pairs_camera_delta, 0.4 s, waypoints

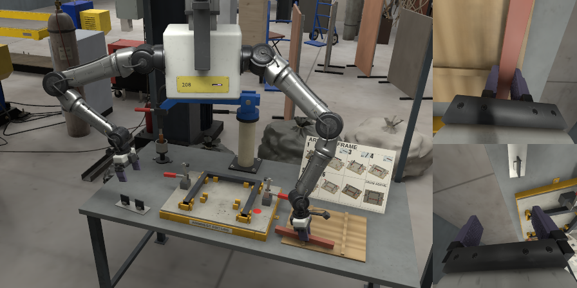R -378 128 1741, 19 91 38, 41 -42 81, 94. L 373 386 1676, 23 91 35, -42 41 -81, 25. Base. Camera 1157, 0 -89 -46

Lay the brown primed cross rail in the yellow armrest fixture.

R: position x=+0 y=+0 z=+0 | L: position x=-9 y=-50 z=-21 rotation rx=+0.0 ry=+0.0 rz=-0.1 grip=-25 | base forward=+0 left=+0 turn_left=+0.0
